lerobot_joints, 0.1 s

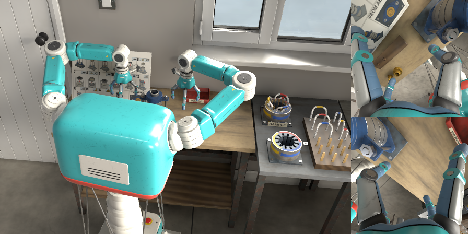R joints 96 58 -73 108 -78 90 -28, 443 -172 179, 1 2 -100, 16 -99 -1, 100, tips 0 -57 123, 95 0 109, 0 57 123, -95 0 109. L joints 98 50 -72 113 -76 91 3, 397 118 181, -1 0 -100, 16 -99 0, 100, tips 0 57 123, 96 0 109, 0 -56 123, -97 0 108. Torso joints 323. Camera -933 -469 1247, 74 18 -65, 25 -97 2
{"right_j1.pos": 95.7, "right_j2.pos": 57.5, "right_j3.pos": -72.8, "right_j4.pos": 107.8, "right_j5.pos": -77.8, "right_j6.pos": 89.6, "right_j7.pos": -28.3, "right_grip.pos": 80, "right_thumb_x.pos": 0.0, "right_thumb_y.pos": -56.8, "right_thumb_z.pos": 123.2, "right_index_x.pos": 95.4, "right_index_y.pos": 0.0, "right_index_z.pos": 109.3, "right_middle_x.pos": 0.0, "right_middle_y.pos": 56.9, "right_middle_z.pos": 122.9, "right_ring_x.pos": -95.3, "right_ring_y.pos": 0.0, "right_ring_z.pos": 109.4, "left_j1.pos": 98.1, "left_j2.pos": 50.0, "left_j3.pos": -71.5, "left_j4.pos": 112.6, "left_j5.pos": -76.4, "left_j6.pos": 90.7, "left_j7.pos": 2.7, "left_grip.pos": 79, "left_thumb_x.pos": 0.0, "left_thumb_y.pos": 56.8, "left_thumb_z.pos": 123.3, "left_index_x.pos": 96.0, "left_index_y.pos": 0.0, "left_index_z.pos": 108.7, "left_middle_x.pos": 0.0, "left_middle_y.pos": -56.5, "left_middle_z.pos": 123.4, "left_ring_x.pos": -96.9, "left_ring_y.pos": 0.0, "left_ring_z.pos": 108.0, "t1.pos": 322.8}

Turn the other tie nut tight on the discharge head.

{"right_j1.pos": 95.6, "right_j2.pos": 57.7, "right_j3.pos": -72.7, "right_j4.pos": 107.9, "right_j5.pos": -77.8, "right_j6.pos": 89.6, "right_j7.pos": -28.3, "right_grip.pos": 80, "right_thumb_x.pos": 0.0, "right_thumb_y.pos": -57.3, "right_thumb_z.pos": 123.0, "right_index_x.pos": 97.0, "right_index_y.pos": 0.0, "right_index_z.pos": 107.7, "right_middle_x.pos": 0.0, "right_middle_y.pos": 57.2, "right_middle_z.pos": 122.9, "right_ring_x.pos": -96.6, "right_ring_y.pos": 0.0, "right_ring_z.pos": 108.1, "left_j1.pos": 99.0, "left_j2.pos": 47.7, "left_j3.pos": -71.6, "left_j4.pos": 112.6, "left_j5.pos": -76.3, "left_j6.pos": 90.6, "left_j7.pos": 5.2, "left_grip.pos": 80, "left_thumb_x.pos": 0.0, "left_thumb_y.pos": 57.5, "left_thumb_z.pos": 123.1, "left_index_x.pos": 95.7, "left_index_y.pos": 0.0, "left_index_z.pos": 109.1, "left_middle_x.pos": 0.0, "left_middle_y.pos": -56.4, "left_middle_z.pos": 123.3, "left_ring_x.pos": -96.5, "left_ring_y.pos": 0.0, "left_ring_z.pos": 107.9, "t1.pos": 322.8}
